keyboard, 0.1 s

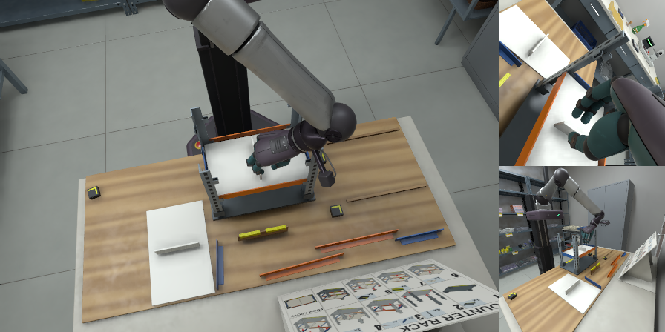R 2 782 415, -11 97 20, -99 -8 -15, 18, tips 15 30 125, 24 63 125, 6 63 125, -10 41 64, -22 39 59. Base. Camera 992, -5 88 47, 100 5 0

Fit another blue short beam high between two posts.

> d7 r3 s14 k1
